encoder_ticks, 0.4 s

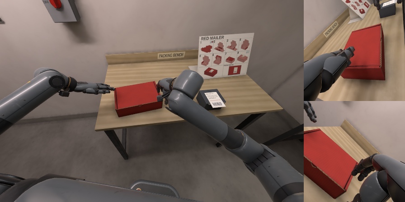R joints 34 30 -45 127 21 -87 42, 510 6 169, 11 3 -99, 89 45 12, 60, tips 17 11 124, 27 88 125, 6 88 125, -13 40 67. L joints -11 73 9 122 90 -62 -8, 470 342 124, -11 -14 -98, -84 54 1, 27, tips 58 -103 74, 33 -143 97, 6 -150 106, -22 -144 97. Torso joints 634. Base. Head 8 50. Camera 126 10 584, 64 9 -77, 14 -99 0
2440,2392,1534,3493,2283,1057,2525,60,17,11,124,27,88,125,6,88,125,-13,40,67,1923,2879,2151,3432,3070,1340,1960,27,58,-103,74,33,-143,97,6,-150,106,-22,-144,97,634,0,0,2048,2139,2616

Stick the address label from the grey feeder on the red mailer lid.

2241,2545,1667,3613,2250,1206,2477,42,17,17,124,26,76,125,6,76,125,-13,40,67,1989,2831,2118,3349,3132,1334,1706,27,58,-103,74,34,-143,97,6,-153,102,-21,-145,97,634,0,0,2048,2139,2616
